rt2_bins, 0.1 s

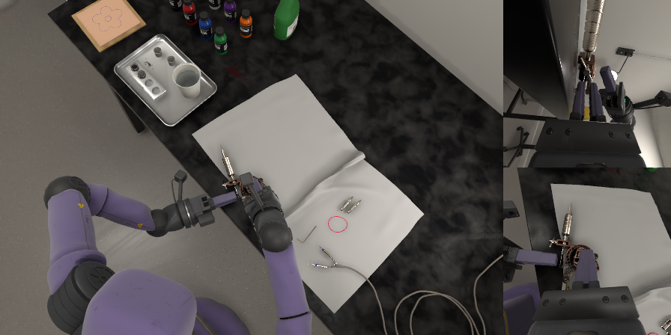R 436 181 58, 36 74 -57, 93 -22 31, 0. L 381 202 20, 93 -37 -2, 3 2 100, 7. Camera 222 -39 1034, 23 25 -94, 75 -67 1

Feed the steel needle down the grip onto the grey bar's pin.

0 128 128 128 128 128 128 254 129 128 128 128 128 128 224
